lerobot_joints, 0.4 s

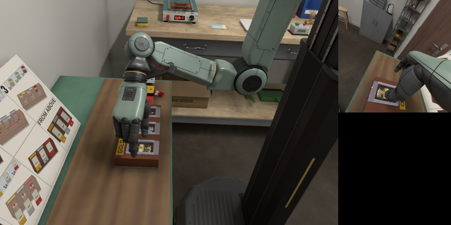R joints -7 1 110 42 -99 -58, 436 194 104, -11 11 -99, 21 97 9, 44, tips 20 14 149, 20 102 150, 8 52 89, -13 49 79. Torso joints 743. Base. Camera 357 719 613, 0 -80 -61, -100 -4 5
{"j1.pos": -6.9, "j2.pos": 0.8, "j3.pos": 110.1, "j4.pos": 42.3, "j5.pos": -98.6, "j6.pos": -57.6, "grip.pos": 39, "thumb_x.pos": 19.6, "thumb_y.pos": 13.6, "thumb_z.pos": 148.7, "index_x.pos": 19.6, "index_y.pos": 101.9, "index_z.pos": 150.3, "middle_x.pos": 8.1, "middle_y.pos": 52.1, "middle_z.pos": 89.3, "ring_x.pos": -13.3, "ring_y.pos": 48.6, "ring_z.pos": 79.5, "t1.pos": 743.3, "forward.pos": 0.0, "left.pos": 0.0, "turn_left.pos": 0.0}

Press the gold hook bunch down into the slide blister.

{"j1.pos": -10.5, "j2.pos": 0.2, "j3.pos": 113.5, "j4.pos": 31.5, "j5.pos": -97.7, "j6.pos": -41.4, "grip.pos": 19, "thumb_x.pos": 19.6, "thumb_y.pos": 29.3, "thumb_z.pos": 148.7, "index_x.pos": 19.6, "index_y.pos": 84.4, "index_z.pos": 150.3, "middle_x.pos": 8.1, "middle_y.pos": 52.1, "middle_z.pos": 89.4, "ring_x.pos": -13.3, "ring_y.pos": 48.6, "ring_z.pos": 79.6, "t1.pos": 743.3, "forward.pos": 0.0, "left.pos": 0.0, "turn_left.pos": 0.0}
